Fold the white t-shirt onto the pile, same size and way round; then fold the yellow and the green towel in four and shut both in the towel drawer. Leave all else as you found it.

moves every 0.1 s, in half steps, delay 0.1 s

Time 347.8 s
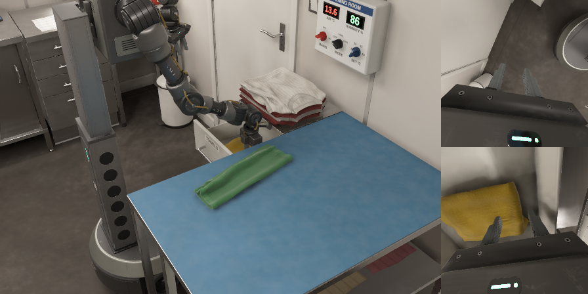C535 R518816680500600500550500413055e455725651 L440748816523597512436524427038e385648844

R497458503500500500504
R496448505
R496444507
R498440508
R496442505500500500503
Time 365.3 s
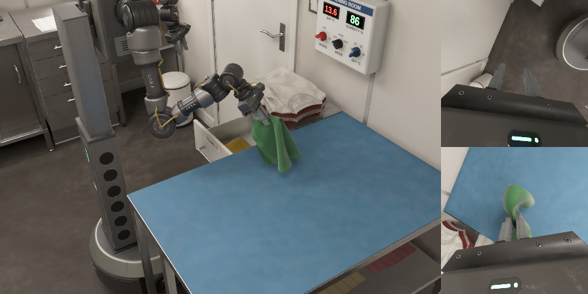C535 R531729613559579486465509407009e435729619 L440748816523597512436524427038e385648844

R503496545494476500500
R501498542494476500500
R498500546494478500500
R496500545494480500500
R494500546496480501500
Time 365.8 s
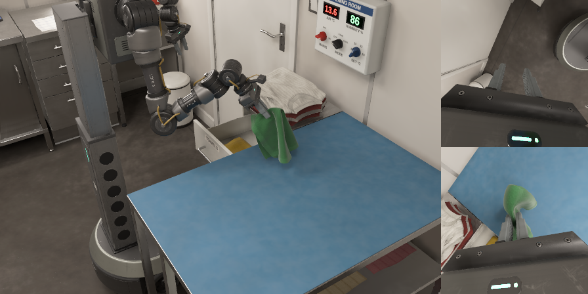C535 R532729625561579493484503401009e434730624 L440748816523597512436524427038e385648844

R493502550498478499500
R489502553496480499500
R489502555496480499500
R488504553496480501500
R486504552496480501500
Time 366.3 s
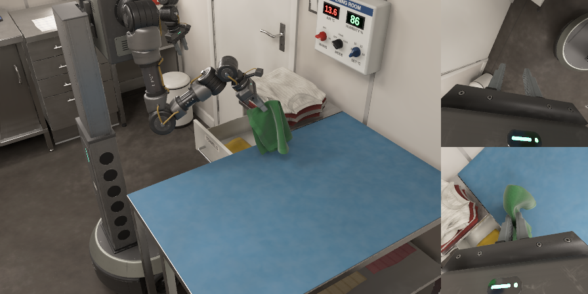C535 R529729638562578502503500400009e432731629 L440748816523597512436524427038e385648844

R484504551496480501500
R481504553496478499500
R480506550498480499500
R479506548497480501500
R478508543497484503500
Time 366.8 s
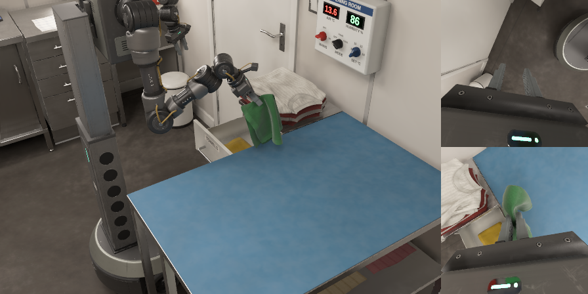C535 R525731650561579509518497402009e429731631 L440748816523597512436524427038e385648844

R477512541499486504500
R475516538498486506500
R474520542500488506500
R475522540498488506500
R474524542500488506500
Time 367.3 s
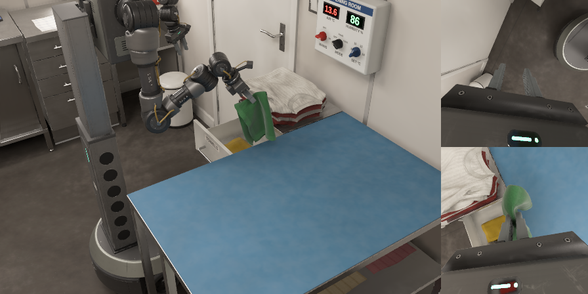C535 R519734661557581515530496405009e426731632 L440748816523597512436524427038e385648844

R477526541500488506500
R477528541500486506500
R475528538498486506500
R475528538498488508500
R476526536498488508500
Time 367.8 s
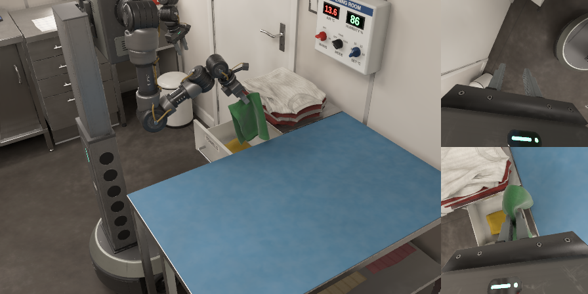C535 R512742672549585520541497409009e422731633 L440748816523597512436524427038e385648844

R478522537500488506500
R478522537499492508500
R478520537497496510500
R481518534497496510500
R481520534499496510500
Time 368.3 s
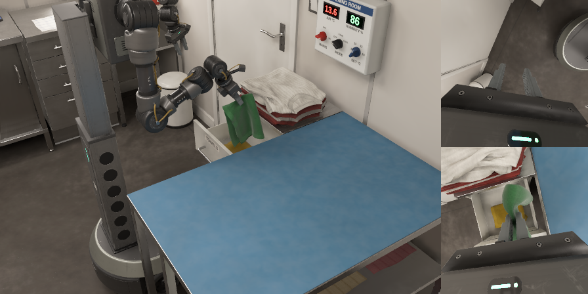C535 R507748681543588521547498412009e423731631 L440748816523597512436524427038e385648844

R482520536499496510500
R482518536497498510500
R483518534497498510500
R485518533496496511500
R487516536496496511500
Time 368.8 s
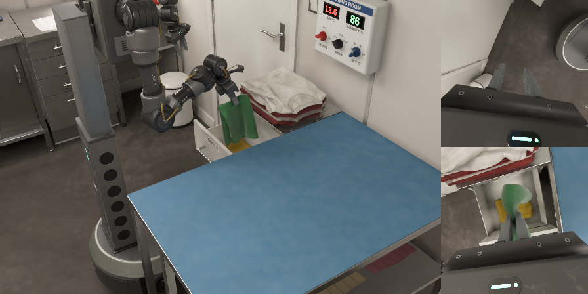C535 R502754691533592519549500413009e429731634 L440748816523597512436524427038e385648844

R485516535497498510500
R487516534497498510500
R487516534499496510500
R487516534499496510500
R488514530497498510500
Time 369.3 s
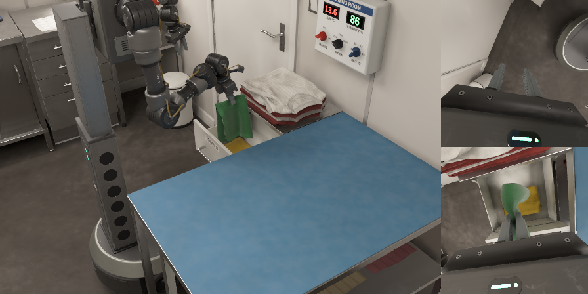C535 R499758699525595517550502414009e432731639 L440748816523597512436524427038e385648844

R494508519
R498502508
hold
hold
hold
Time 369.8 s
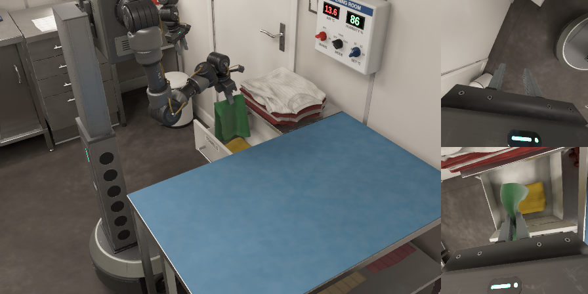C535 R497760703521596516551503414009e434731642 L440748816523597512436524427038e385648844

hold
hold
hold
hold
hold
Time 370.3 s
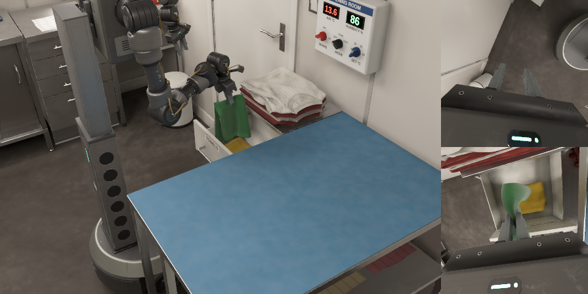C535 R497760703521596516551503414009e434731642 L440748816523597512436524427038e385648844

hold
hold
hold
hold
hold
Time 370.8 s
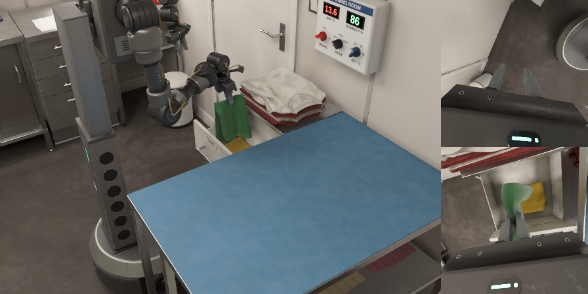C535 R497760703521596516551503414009e434731642 L440748816523597512436524427038e385648844

hold
hold
hold
hold
hold
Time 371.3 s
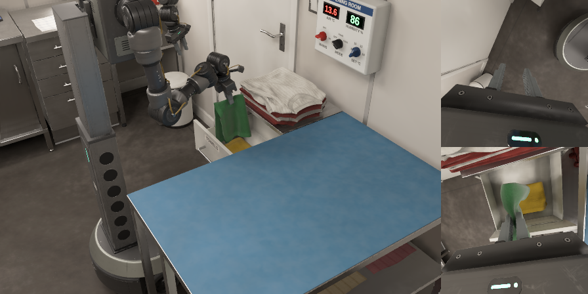C535 R497760703521596516551503414009e434731642 L440748816523597512436524427038e385648844

hold
hold
hold
hold
hold
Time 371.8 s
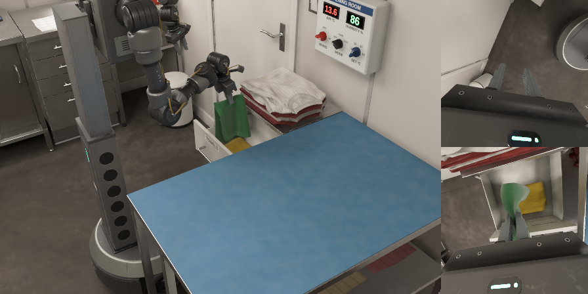C535 R497760703521596516551503414009e434731642 L440748816523597512436524427038e385648844

hold
hold
hold
hold
hold
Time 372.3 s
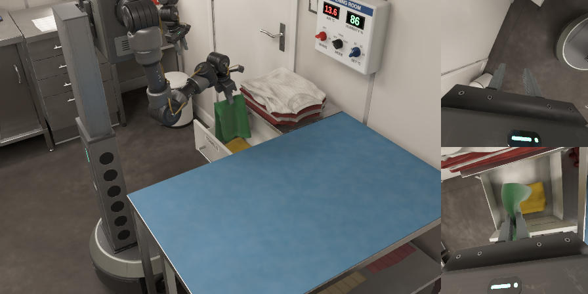C535 R497760703521596516551503414009e434731642 L440748816523597512436524427038e385648844

hold
hold
hold
hold
hold
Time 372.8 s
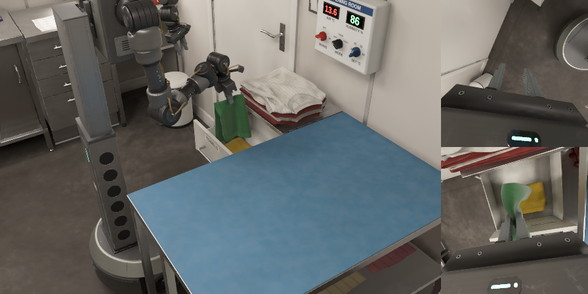C535 R497760703521596516551503414009e434731642 L440748816523597512436524427038e385648844

hold
hold
hold
hold
hold
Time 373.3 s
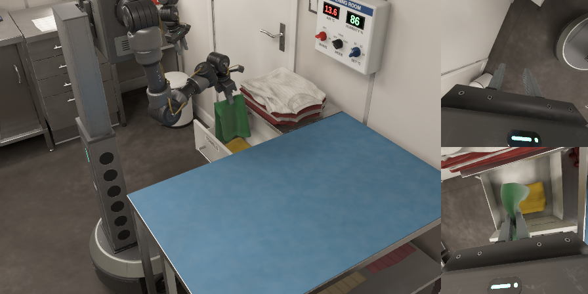C535 R497760703521596516551503414009e434731642 L440748816523597512436524427038e385648844

hold
hold
hold
hold
hold
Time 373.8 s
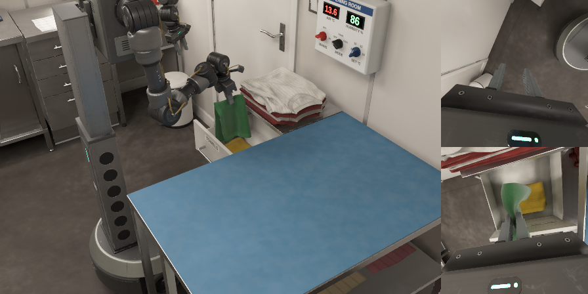C535 R497760703521596516551503414009e434731642 L440748816523597512436524427038e385648844

hold
hold
hold
hold
hold
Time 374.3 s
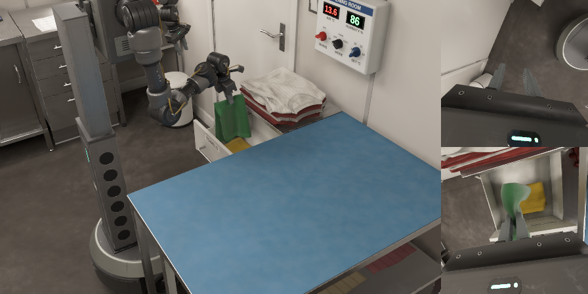C535 R497760703521596516551503414009e434731642 L440748816523597512436524427038e385648844

hold
hold
hold
hold
hold
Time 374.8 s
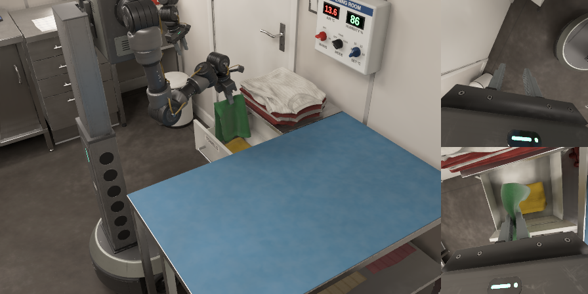C535 R497760703521596516551503414009e434731642 L440748816523597512436524427038e385648844

hold
hold
hold
hold
hold
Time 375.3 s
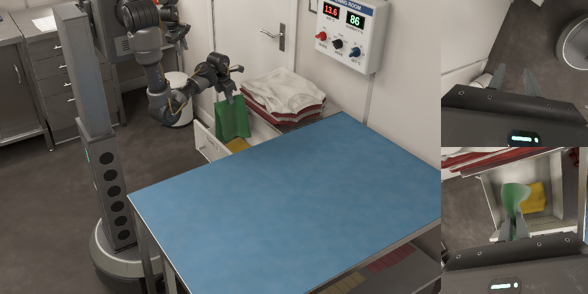C535 R497760703521596516551503414009e434731642 L440748816523597512436524427038e385648844

hold
hold
hold
hold
hold
R499504504499500504500
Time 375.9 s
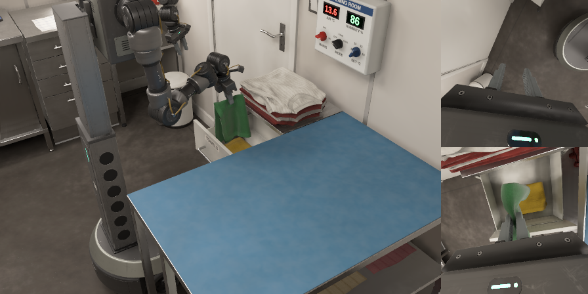C535 R497760703521596516551503414009e434731642 L440748816523597512436524427038e385648844

R499506508498500506500
R498508512498498506500
R498510514498498508500
R497510516498498508500
R498510518497500510500
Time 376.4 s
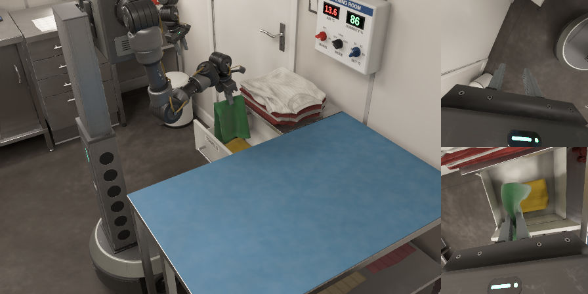C535 R497762707515598514551504414009e435730647 L440748816523597512436524427038e385648844

R498512518497500510500
R496514520495500509500
R496514520495498509500
R496512518497498510500
R498512518497500510500
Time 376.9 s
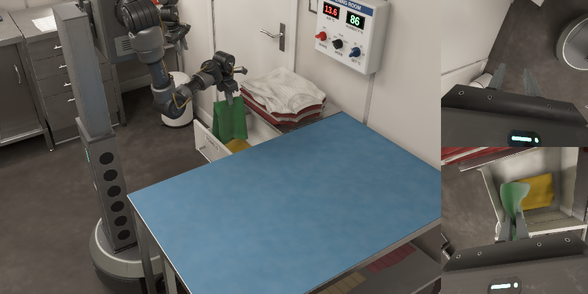C535 R496766712507599510551505414009e438729654 L440748816523597512436524427038e385648844

R496512518497500510500
R496510518497498510500
R498510514498498508500
R498508512496500505500
R499506510498500506500
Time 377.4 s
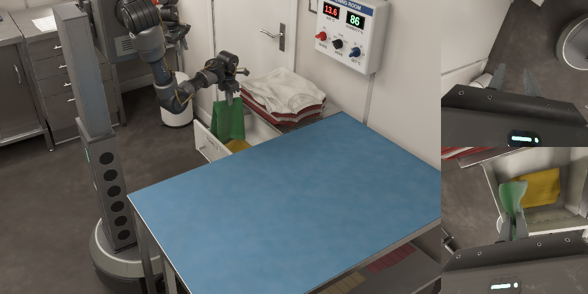C535 R496769715500600507551506414009e440728658 L440748816523597512436524427038e385648844

R500502506
hold
hold
hold
hold
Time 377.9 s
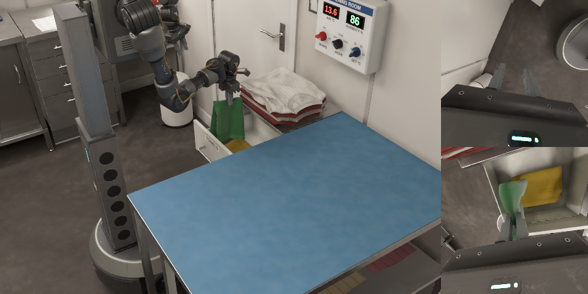C535 R496769717498600506550506414009e441727660 L440748816523597512436524427038e385648844

hold
hold
hold
hold
hold
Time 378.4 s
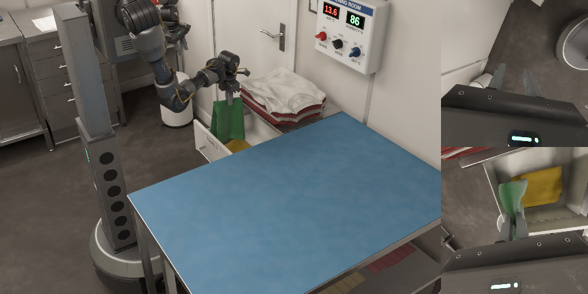C535 R496769717498600506550506414009e441727660 L440748816523597512436524427038e385648844

hold
hold
hold
hold
hold
hold
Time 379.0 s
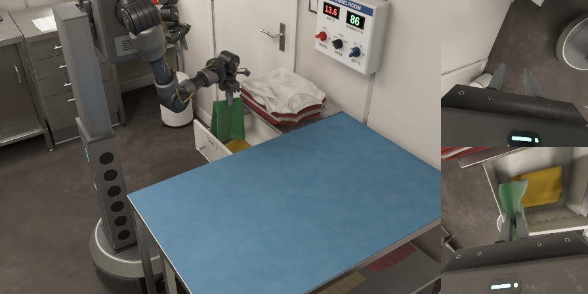C535 R496769717498600506550506414009e441727660 L440748816523597512436524427038e385648844

hold
hold
hold
hold
hold
R498494499503502499500
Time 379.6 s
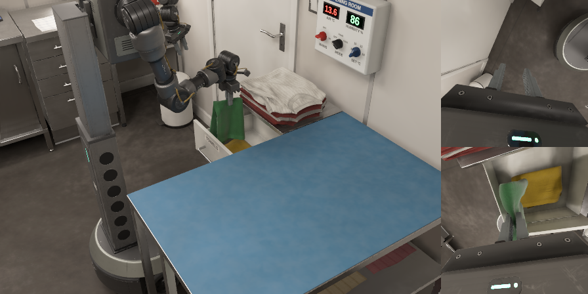C535 R496769717498600506550506414009e441727660 L440748816523597512436524427038e385648844

R495486496504506495500
R494480494507510492500
R494476494507512490500
R493474496507512490500
R494472494509514490500
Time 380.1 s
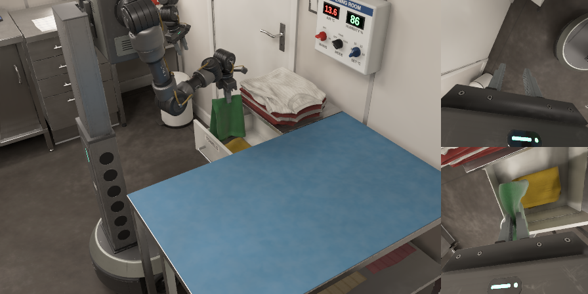C535 R494764715507599510543507410009e439729655 L440748816523597512436524427038e385648844

R492470493510514488500
R492472493510514488500
R494472492509514490500
R494474492507512490500
R494480494507510492500
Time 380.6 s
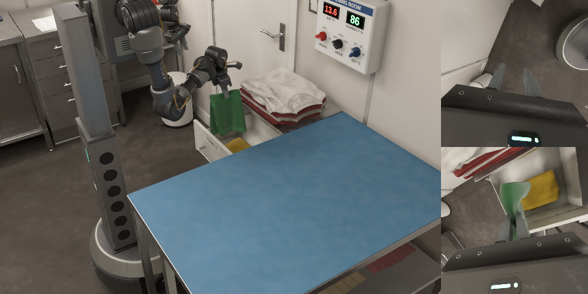C535 R493757714517597517534510406009e437730648 L440748816523597512436524427038e385648844

R495484496506508494500
R498490499503506497500
hold
R500498500
R500500500502502501500
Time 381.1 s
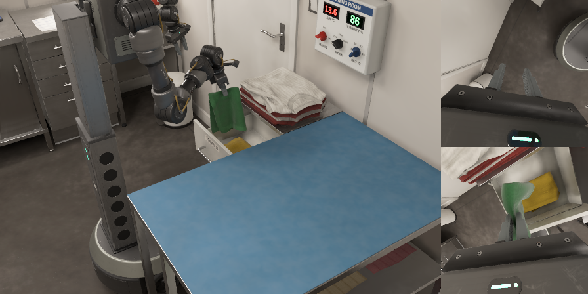C535 R492755713522596518530511405009e439730643 L440748816523597512436524427038e385648844

hold
hold
B500500502
B500500512
B500500529
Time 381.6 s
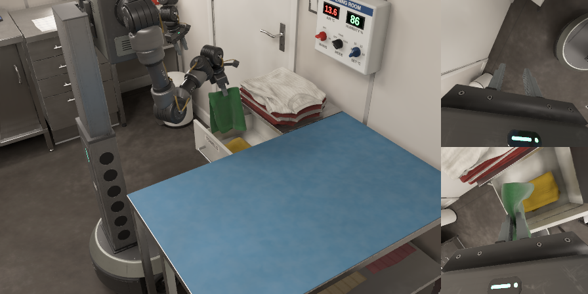C535 R492755713522596519530512405009e439730643 L439748816523597512436524427038e385648844

R497498503 L497500501 B500500546
L494500504 B500500556
B500500558
B500500552
R501500498501498498500 B500500538
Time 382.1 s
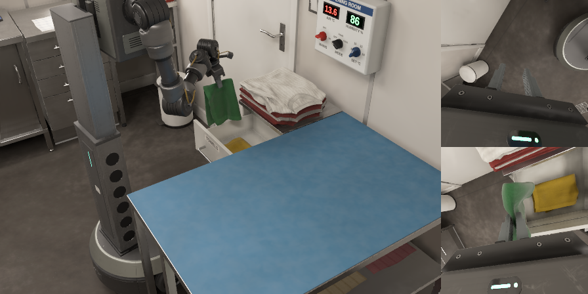C535 R483755737518596523548512413009e447730656 L411748826520597516453524415038e352648842

B500500520
L505498496
R505500496
L503500499
hold
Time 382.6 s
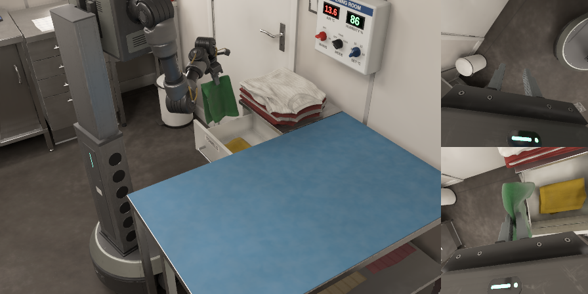C535 R483755740518596524551512415009e448730658 L407748827520597517456524414038e347648841

hold
hold
hold
hold
hold
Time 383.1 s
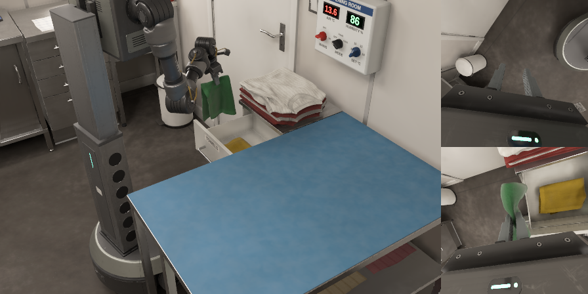C535 R482755740518596524551512415009e448730658 L407748827520597517455524414038e347648841

R497512505498498503500
R496526510493498507500
R495530511492498509500
R496528510492498509500
R498526508492498509500
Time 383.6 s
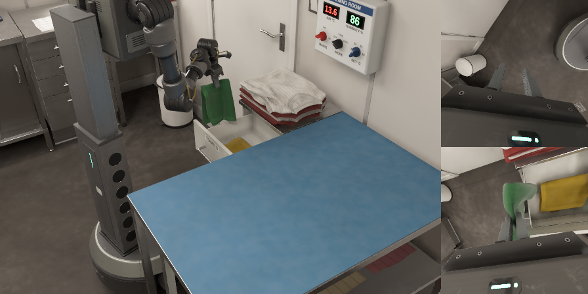C535 R482760742512598519551510415009e446730663 L407748827520597517456524414038e347648841

R500526504490498508500
R501524503493500507500
R501522503493500507500
R501520503496500507500
R501520503496498507500
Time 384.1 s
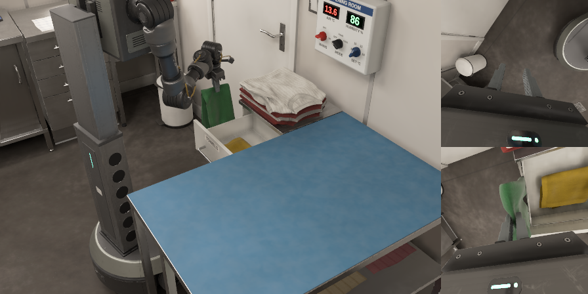C535 R482767743504599512551508414009e444729669 L407748827520597517456524414038e347648841

R499520502494498506500
R501516503494500506500
R502516501494500506500
R502514501496500507500
hold
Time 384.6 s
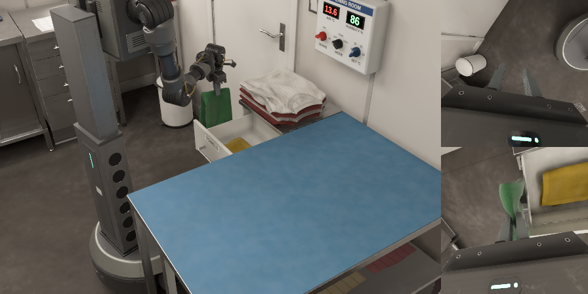C535 R482772743498600508550507414009e444728673 L407748827520597517456524414038e347648841

R500502500
hold
hold
hold
hold
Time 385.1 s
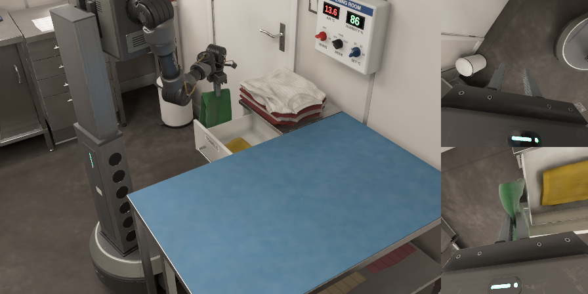C535 R482772743498600508550508414009e444728673 L407748827520597517456524414038e347648841

hold
hold
hold
hold
hold
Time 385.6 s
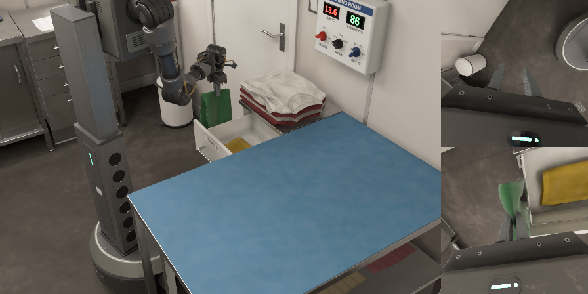C535 R482772743498600508550508414009e444728673 L407748827520597517456524414038e347648841

hold
hold
hold
hold
hold
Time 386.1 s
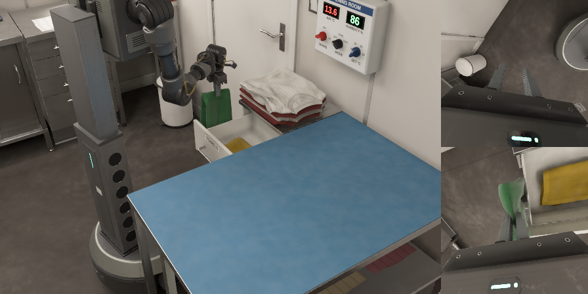C535 R482772743498600508550508414009e444728673 L407748827520597517456524414038e347648841

hold
hold
hold
hold
hold
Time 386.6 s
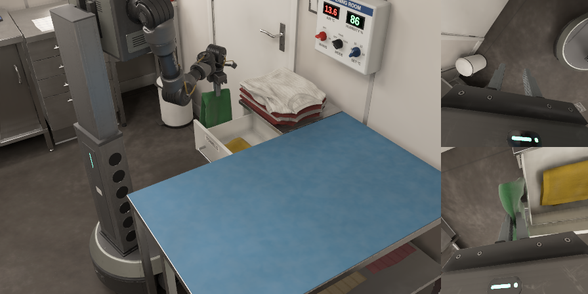C535 R482772743498600508550508414009e444728673 L407748827520597517456524414038e347648841

hold
hold
hold
hold
hold
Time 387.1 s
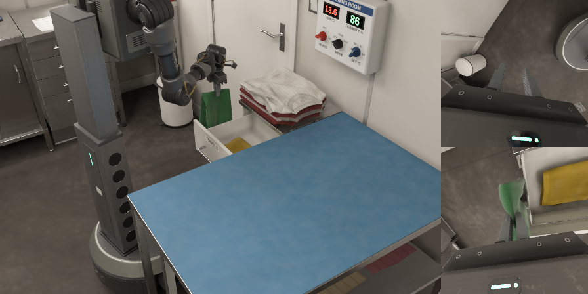C535 R482772743498600508550508414009e444728673 L407748827520597517456524414038e347648841

hold
hold
hold
hold
hold
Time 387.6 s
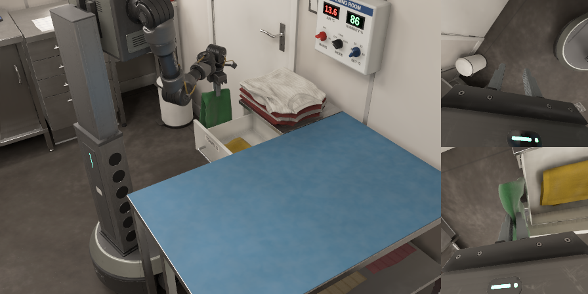C535 R482772743498600508550508414009e444728673 L407748827520597517456524414038e347648841

hold
hold
hold
hold
hold
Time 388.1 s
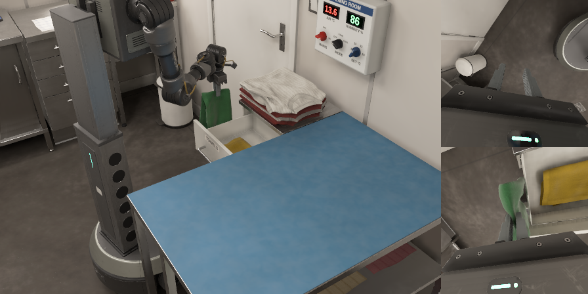C535 R482772743498600508550508414009e444728673 L407748827520597517456524414038e347648841

R502508497
R505516496
R507520493
R509518489501498498500
R508518486
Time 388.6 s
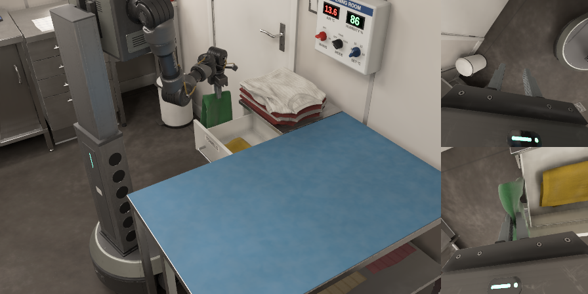C535 R483776742498600508551508414009e443728672 L407748827520597517456524414038e347648841

R509516485501500498500
R512516481501500498500
R513516475
R516516470
R520516468501500498500
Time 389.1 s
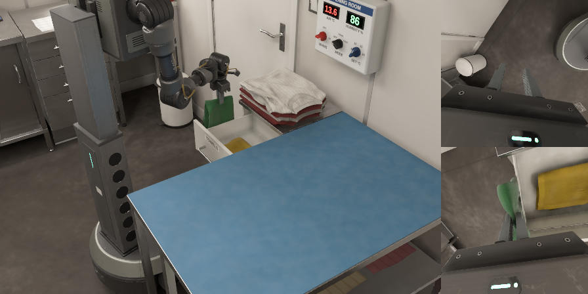C535 R486780737499600509551508414009e442729669 L407748827520597517456524414038e347648841

R521516466
R518514467501498498500
R518512467
R517512468
R519512469498500499500
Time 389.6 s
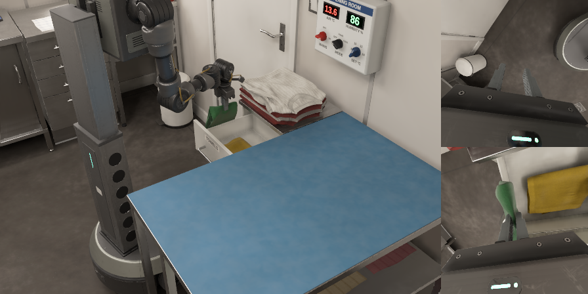C535 R492784728500600510551508414009e440730665 L407748827520597517456524414038e347648841

R519512469
R519512469498500499500
R517512468
R517510468498500499500
R517510468
